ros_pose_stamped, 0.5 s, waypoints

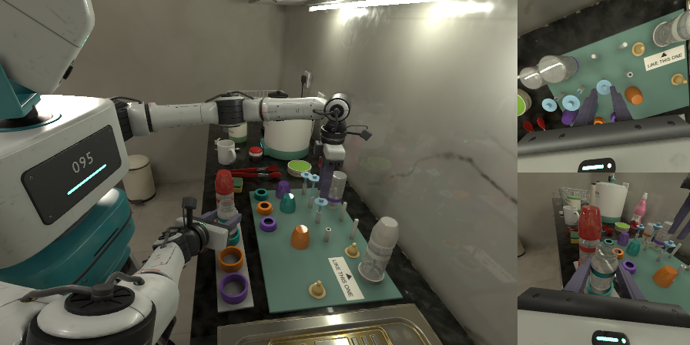R 350 208 96, 21 90 -37, 98 -22 1, 55. L 626 322 139, 0 0 -100, 7 -100 0, 30. Base. Camera 498 -359 589, -9 86 -51, 99 12 3
right_pose: {position: {x: 0.3499, y: 0.2085, z: 0.0958}, orientation: {x: -0.646, y: -0.519, z: -0.439, w: 0.347}}
right_gripper: {position: 0.0546}
left_pose: {position: {x: 0.6255, y: 0.3223, z: 0.1388}, orientation: {x: -0.999, y: -0.036, z: -0.001, w: 0.000}}
left_gripper: {position: 0.0304}
base: {forward: 0.0000, left: 0.0000, turn_left: 0.000}

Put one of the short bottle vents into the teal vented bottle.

right_pose: {position: {x: 0.3505, y: 0.2073, z: 0.0858}, orientation: {x: -0.647, y: -0.518, z: -0.439, w: 0.348}}
right_gripper: {position: 0.0448}
left_pose: {position: {x: 0.6259, y: 0.3214, z: 0.1151}, orientation: {x: -0.999, y: -0.036, z: -0.002, w: 0.002}}
base: {forward: -0.0005, left: 0.0001, turn_left: 0.000}
